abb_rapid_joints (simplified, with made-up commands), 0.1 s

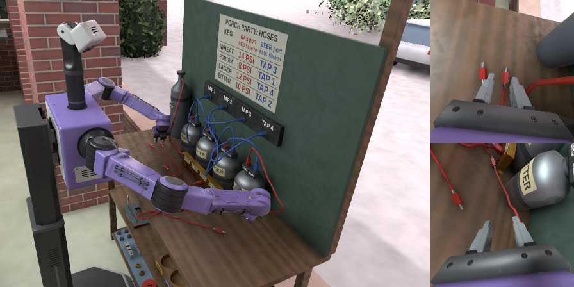R joints 81 70 80 70 119 67 -158, 581 -417 110, 33 58 -75, 76 30 57, 45. L joints 87 53 67 92 25 99 103, 544 409 54, 14 56 -82, 99 -12 9, 36. Torso joints 758. Base. Camera -166 -1292 984, 48 75 -45, 86 -50 8
T_ROB_R: MoveAbsJ [81.3,69.8,79.7,70.1,119.0,66.9,-157.7], v10, fine, tool0;
T_ROB_R: g_MoveTo 45.3;
T_ROB_L: MoveAbsJ [86.9,53.3,66.7,91.9,25.0,99.0,103.5], v10, fine, tool0;
T_ROB_L: g_MoveTo 35.9;
Set_torso [757.7];
Set_base [0.0,0.0,0.0];

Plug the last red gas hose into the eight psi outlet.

T_ROB_R: MoveAbsJ [82.1,60.0,82.2,58.4,115.0,75.4,-163.6], v500, fine, tool0;
T_ROB_L: MoveAbsJ [87.1,52.4,67.0,91.7,24.8,99.6,104.6], v80, fine, tool0;
Set_base [-0.1,0.0,0.0];
